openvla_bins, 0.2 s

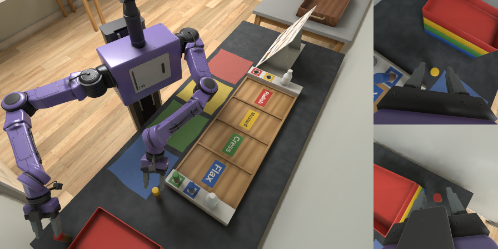R -485 380 781, 8 97 24, -100 9 -3, 53. L -127 238 868, -8 93 36, -99 -12 11, 52. Base. Camera 1800, -3 -56 -83

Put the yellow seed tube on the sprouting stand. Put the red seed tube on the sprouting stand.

129 134 134 128 128 128 135 128 133 133 129 122 120 140 128 128 128
